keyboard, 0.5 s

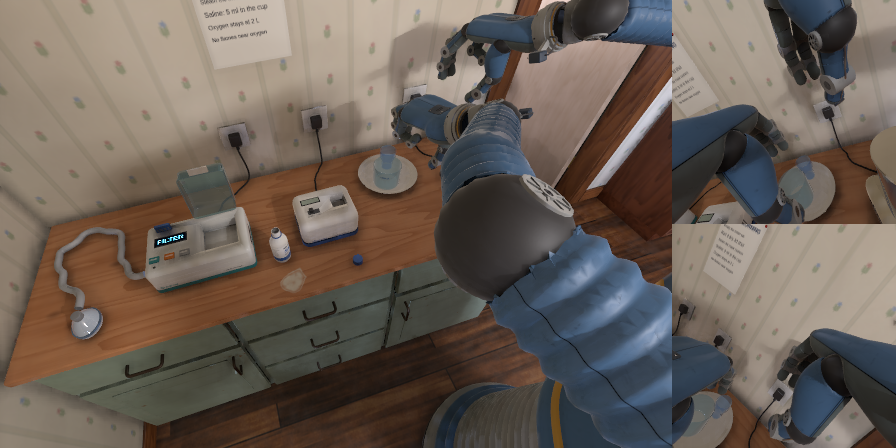R 305 454 841, -20 94 28, -53 -34 77, 68, tips 26 28 198, 42 121 200, 11 122 200, -18 65 106. L 205 584 754, -7 94 34, 55 32 -77, 104, tips 26 -10 198, 42 -140 200, 11 -140 200, -18 -64 106. Camera 1590, -3 77 63, 100 4 0

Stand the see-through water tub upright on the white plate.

esc
